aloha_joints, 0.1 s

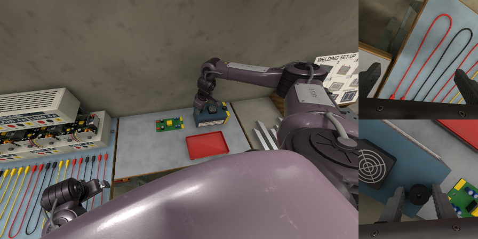R joints 69 55 -88 85 -74 -11 94, 487 -322 119, 0 0 -100, -41 91 0, 40. L joints -40 11 2 137 12 -92 5, 278 289 132, 10 15 -98, -18 97 13, 110. Torso joints 870. Base. Camera 118 -28 747, 49 -21 -85, -39 -92 0
[-0.699, 0.200, 0.030, 2.395, 0.203, -1.602, 0.087, 1.00, 1.210, 0.960, -1.537, 1.486, -1.284, -0.184, 1.642, 0.37, 0.870, 0.000, 0.000, 0.000]

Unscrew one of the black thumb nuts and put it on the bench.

[-0.698, 0.200, 0.030, 2.395, 0.203, -1.602, 0.087, 1.00, 1.197, 0.959, -1.518, 1.482, -1.292, -0.191, 1.758, 0.37, 0.870, 0.000, 0.000, 0.000]
